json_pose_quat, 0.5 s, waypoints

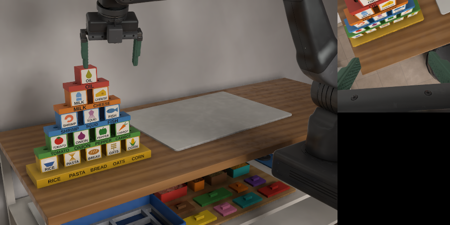R 328 560 350, 37 -10 -92, -28 -96 0, 110. Base. Camera -519 956 541, 78 -53 -33, -55 -83 1
{"arm": {"position": [0.328, 0.560, 0.350], "rotation": [0.025, 0.971, -0.138, 0.196], "gripper": 0.110}, "base": [0.000, 0.000, 0.000]}

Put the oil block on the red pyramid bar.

{"arm": {"position": [0.278, 0.561, 0.344], "rotation": [0.000, 0.970, 0.001, 0.243]}}
